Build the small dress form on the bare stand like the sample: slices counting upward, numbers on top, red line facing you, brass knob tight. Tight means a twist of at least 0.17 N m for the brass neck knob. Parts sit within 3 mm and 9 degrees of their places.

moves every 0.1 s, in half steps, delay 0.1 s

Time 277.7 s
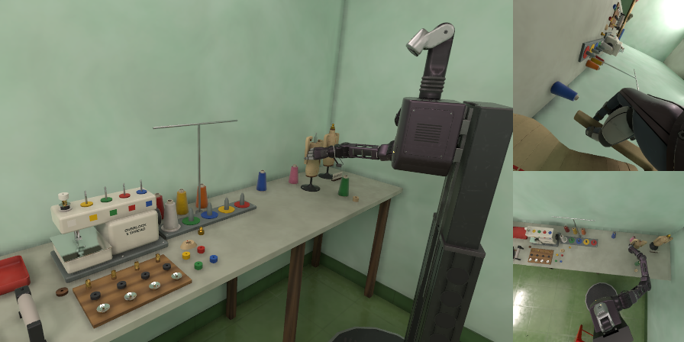C518 R570604656432531566429495430002t516528604i515548606m506538553r492536547l482535542e661577598

R504512510514494507500t502521492i503478490e469530482
R502510509512494505500e470528484
Re483514493
hold
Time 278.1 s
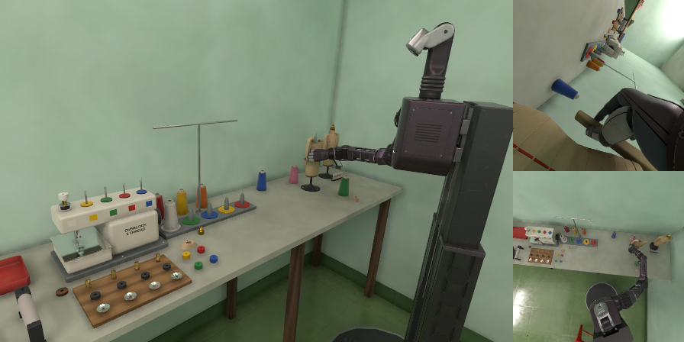C518 R570606658429524566432498427002t515528604i513548606m506538553r492536547l482535542e657581595

Rt501520492
hold
R499498498502500499500
R499496498503500495500
R499496498505500493500
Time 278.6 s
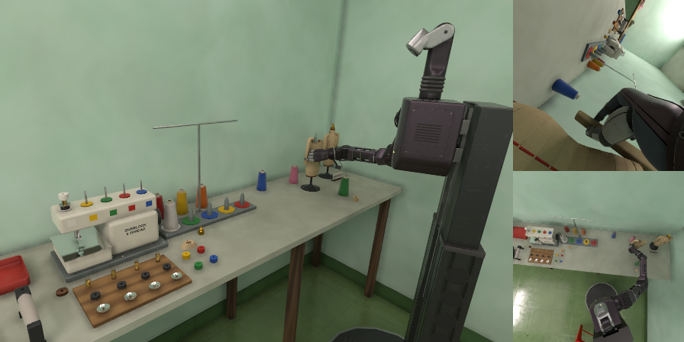C518 R570606658429524566432498427002t515528604i513548606m506538553r492536547l482535542e657582595

R500500497503500495500
R502504499502500496500
R500510497t500520492
R499512498
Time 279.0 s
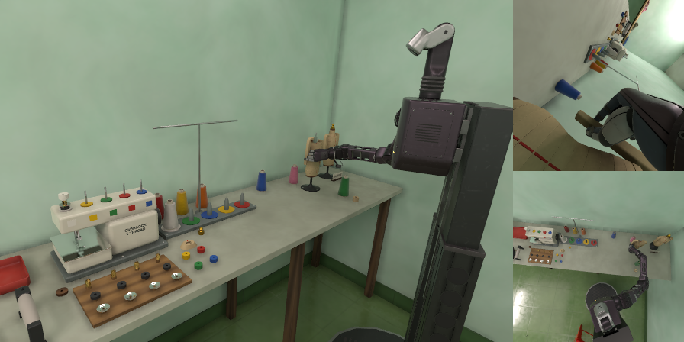C518 R570606658430526566432502427002t515528604i513548606m506538553r492536547l482535542e657581596

R499516498
R499516498
R499518496
R499514496
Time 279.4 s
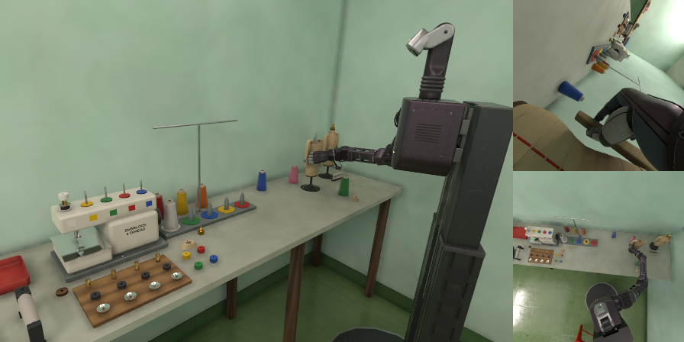C518 R570609658430526566432503427002t515528604i513548606m506538553r492536547l482535542e656582595

R500508497
hold
hold
hold
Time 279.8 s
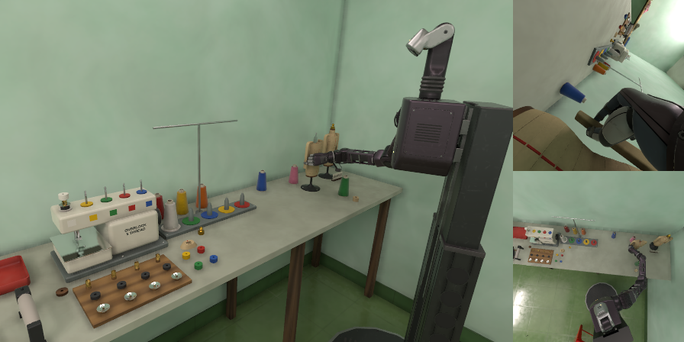C518 R570612658430526566432503427002t515528604i513548606m506538553r492536547l482535542e655583594

Rt499520492i504477489
hold
R499496498
hold
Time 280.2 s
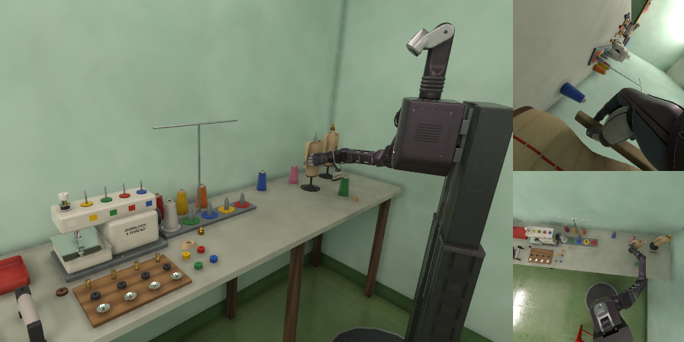C518 R570612658430526566432503427002t514528604i514548606m506538553r492536547l482535542e655583595

hold
R499498498
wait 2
R500498497499500498500t499510497i501488496
Rt501500500i500499500
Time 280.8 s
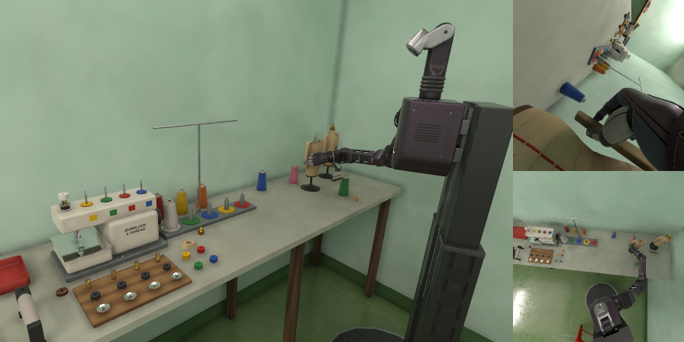C518 R570611658430526566432502427002t514528604i514548606m506538553r492536547l482535542e655583595

R500498497497500497500t500498500i500502500
R502498496t500496500i500504500
R514494482t499494500i500507499m500500502r500500501l500500501
R528488465t498495500i499506499m500499505r500497503l500499502
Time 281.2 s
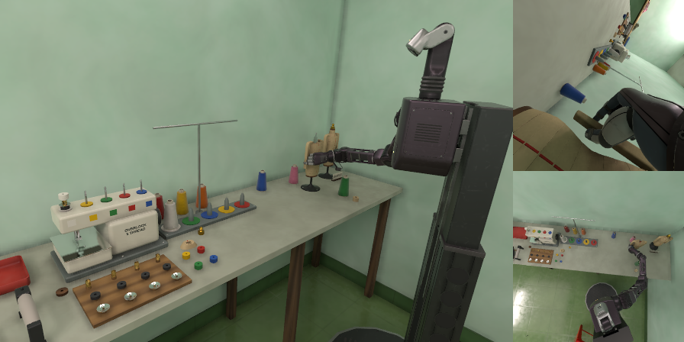C518 R571611658430528566432502427008t515525605i514552606m506538553r492536547l482535542e655582595

R533482450t499498500m500500505r500498505l500498505e563504474
R530482447t499501500i499501500m500500505r500499503l500499503e560502471
R518488463t499502500m500499504r500500502l500500502e537502481
Rm500499503r500501503l501500501e515500492
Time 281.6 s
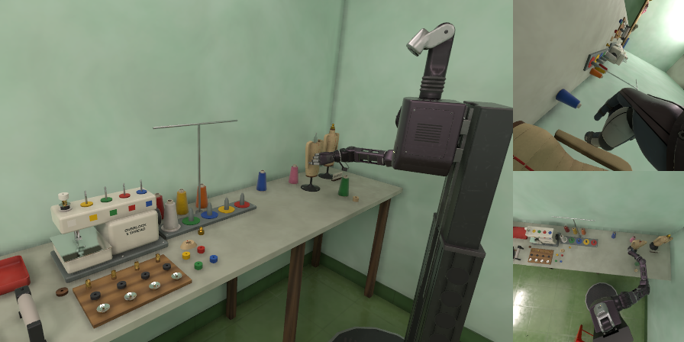C518 R577608649430528566432503427013t513522605i513557605m506538559r492534551l482533546e666582591

R500498497500500500500m500499503
R497500500r500500503l500500501
Rl500500501
R497502481496496495500t500488500i500511500l500500501
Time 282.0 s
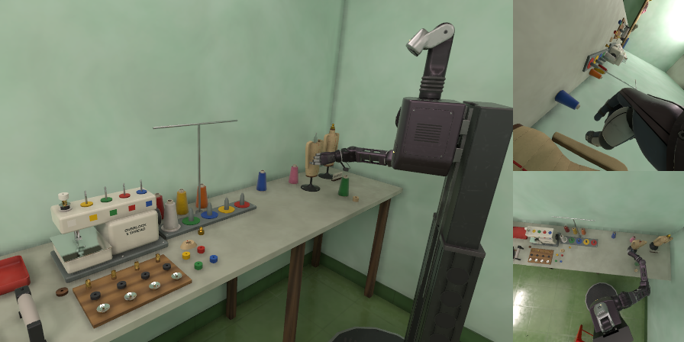C518 R577608648430528566432502427011t513523605i513556605m506536562r492534554l482533548e669582590

R494508454487486485500t500477500i500522500l500500501
R489512424480476475500l500500501
R486518403474468467500l500500502
R483520390471464461500
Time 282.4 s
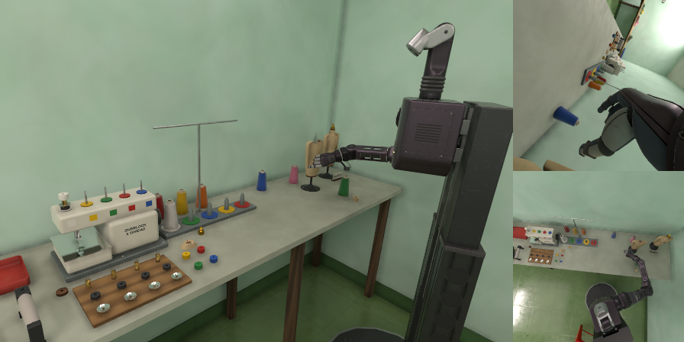C518 R576610637428542555441503420041t512503605i513577606m506536563r492534555l482533549e671578593

R483522387473462457500e483440550
R480522387477462456500e466446549
R482522388479464455500
R482522385480464453500
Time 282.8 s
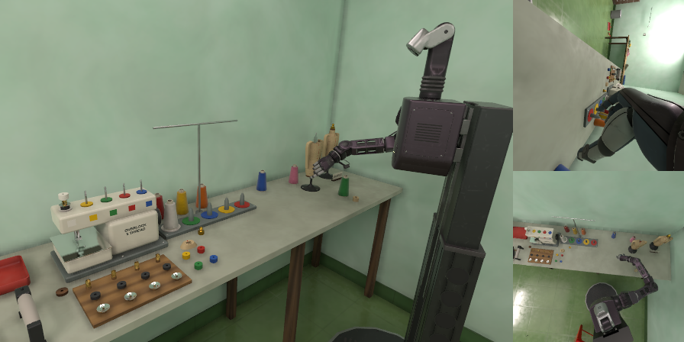C518 R572617611436573524466501406045t513500605i513578605m506536563r492534555l482533550e666565604

R480522387483462454500
R481520397489464457500
R483516414494470463500
R488510441496480474500
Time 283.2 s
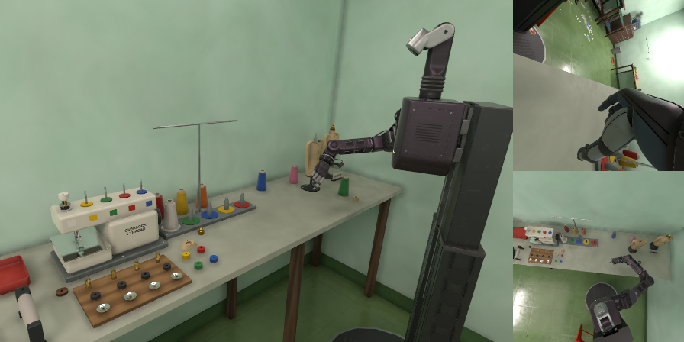C518 R570622591457590505489500401045t513500605i513578605m506536563r492534555l482533550e652569605

R495504470
hold
hold
R500498500500500500500
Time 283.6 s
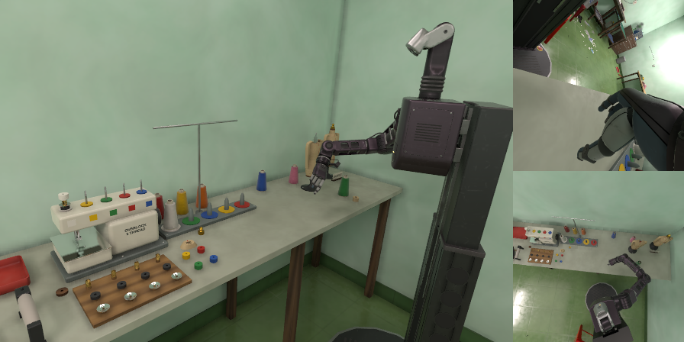C518 R569622587462593502493500400045t513500605i513578605m506536563r492534555l482533550e649571605

R499498498
B501501501
B505506504
B512517512
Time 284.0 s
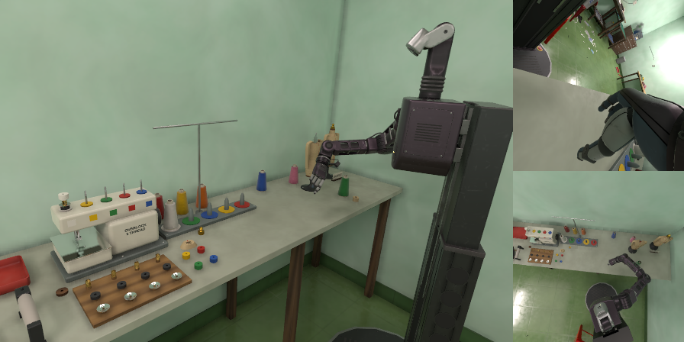C518 R569622587462593502493500400045t513500605i513578605m506536563r492534555l482533550e649570605

B521530520
B528540527
B532546531
B533548533
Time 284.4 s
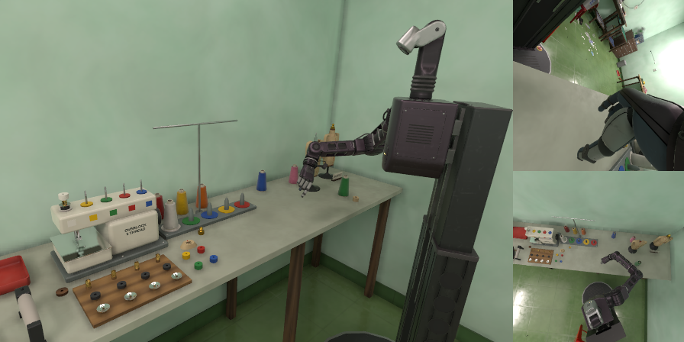C518 R549622573462593500500500400045t513500605i513578605m506536563r492534555l482533550e631571597

B533547533
B529542529
B523533523
B516523515
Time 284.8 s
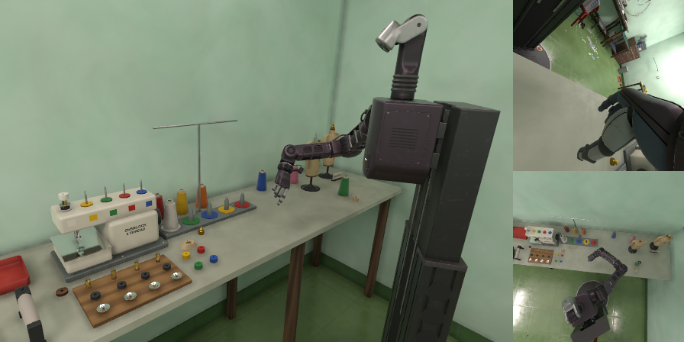C518 R520622549463593496510500400045t513500605i513578605m506536563r492534555l482533550e597570580

B507510507
B507503504
B516502508
B531506514
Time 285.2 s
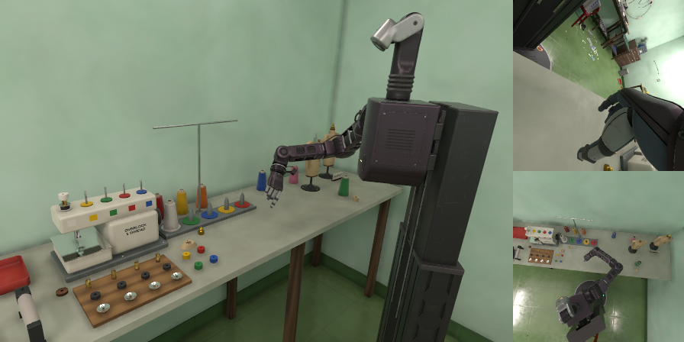C518 R517622546462592495511500401045t513500605i513578605m506536563r492534555l482533550e593570577

B543510519
B553513523
B559515526
B561515527
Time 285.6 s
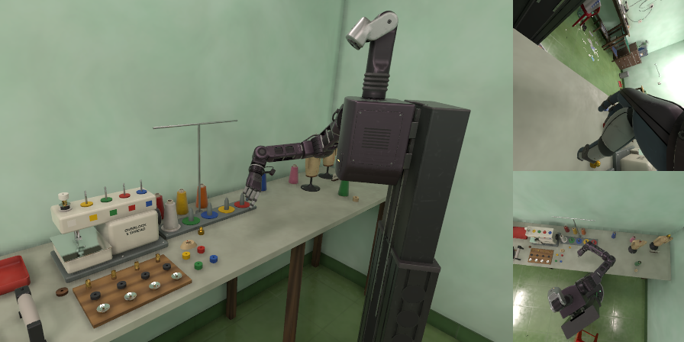C518 R487622538463593493518500402045t513500605i513578605m506536563r492534555l482533550e560571575

B560514527
R502500499 B555513525
B548511522
B538509517
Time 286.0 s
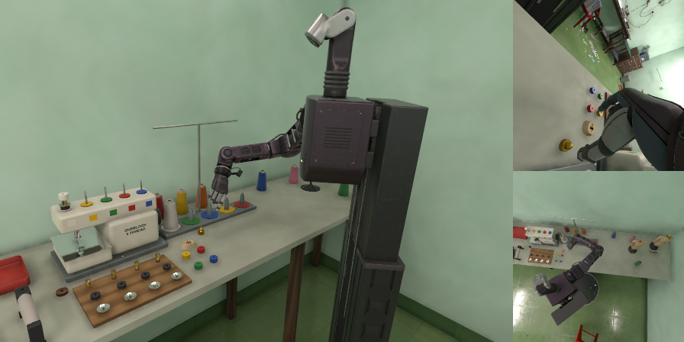C518 R460623530464593490525499403045t513500605i513578605m506536563r492534555l482533550e535571572

B526506512
B513503506
hold
hold
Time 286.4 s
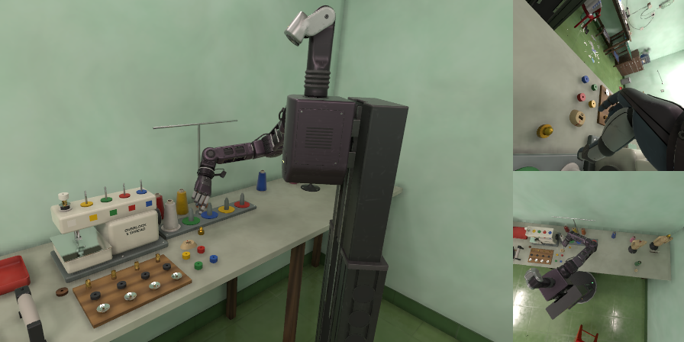C518 R449622525464593489528500404045t513500605i513578605m506536563r492534555l482533550e519570569

hold
hold
hold
hold
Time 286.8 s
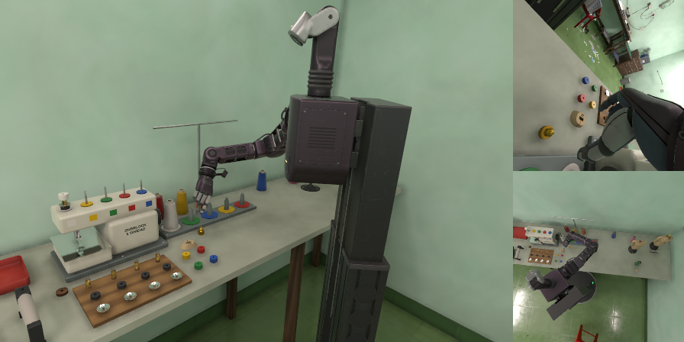C518 R450622525464593489528500404045t513500605i513578605m506536563r492534555l482533550e519571569

hold
R487482479504494486500
R473466460507486475500e422494478
R468460454509478471500e404482475
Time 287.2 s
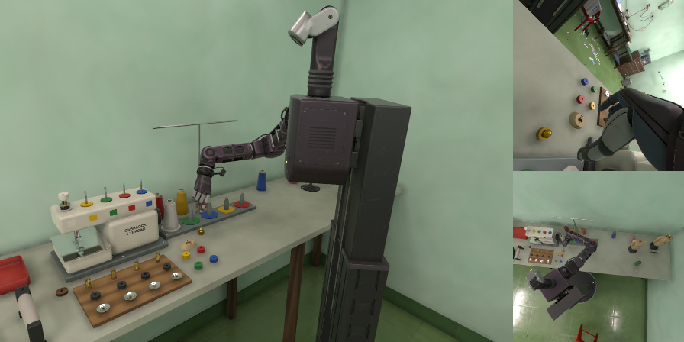C518 R449620523469595489530499405045t513500605i513578605m506536563r492534555l482533550e517571568

R477464462510472475500e412470479
R485466465508470479500e417452485
R489466467508472482500e420434488
R490466464510480481500e425430484
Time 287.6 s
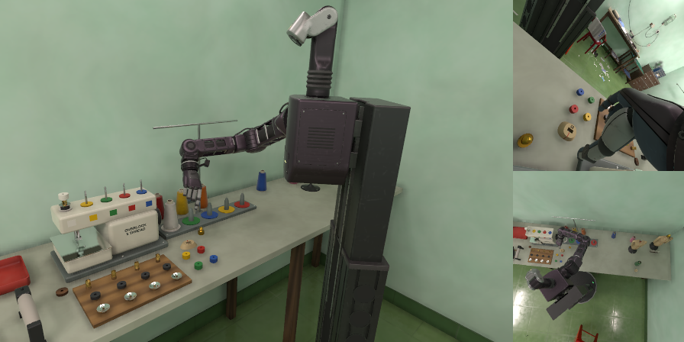C518 R444614515487599492547499412045t513500605i513578605m506536563r492534555l482533550e498565564

R488470460510488481500e435440477
R490504464508494485500e446462472
R493548471505498490500e459488469
R498592483e468506467
